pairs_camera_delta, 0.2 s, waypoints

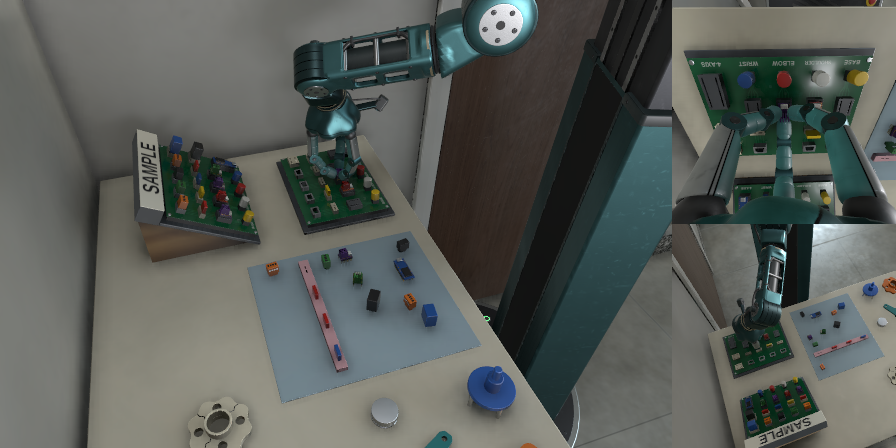R 2 -103 960, 7 75 66, -23 66 -72, 7, tips 0 -12 153, 12 7 152, -8 4 152. Base. Camera 1370, 0 -74 -67

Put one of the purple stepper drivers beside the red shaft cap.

position x=+0 y=+0 z=+0 rotation rx=+0.7 ry=+0.2 rz=+0.5 grip=-7 thumb thumb_x=+0 thumb_y=+1 thumb_z=-1 index index_x=-3 index_y=-1 index_z=-2 middle middle_x=+1 middle_y=+0 middle_z=-2 | base forward=+1 left=+0 turn_left=+0.0
